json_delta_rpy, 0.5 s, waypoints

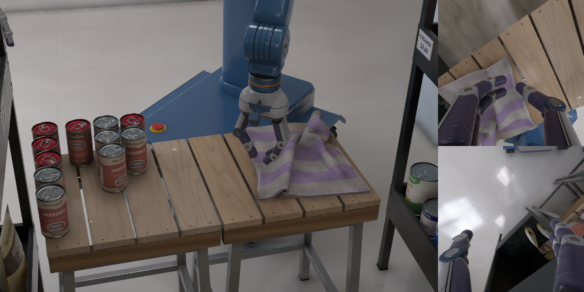R 659 -225 682, 0 0 -100, 0 100 0, 126, tips 0 -75 146, 12 74 147, -12 74 147. L 563 443 572, 0 0 -100, 25 -97 0, 14, tips 0 16 145, 12 -15 147, -12 -15 146. Camera 1600 1037 1358, -70 -47 -54, -56 83 1

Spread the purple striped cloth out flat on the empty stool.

{"right": {"position": {"x": 0.2, "y": -0.2, "z": -0.4}, "rotation": {"roll": 0.0, "pitch": -0.1, "yaw": 0.0}}, "left": {"position": {"x": -1.9, "y": 8.7, "z": -23.2}, "rotation": {"roll": -0.3, "pitch": -0.1, "yaw": -1.6}, "thumb": {"thumb_x": 0.0, "thumb_y": 0.2, "thumb_z": 0.0}, "index": {"index_x": 0.0, "index_y": -0.1, "index_z": 0.2}, "middle": {"middle_x": 0.0, "middle_y": -0.1, "middle_z": -0.1}}}
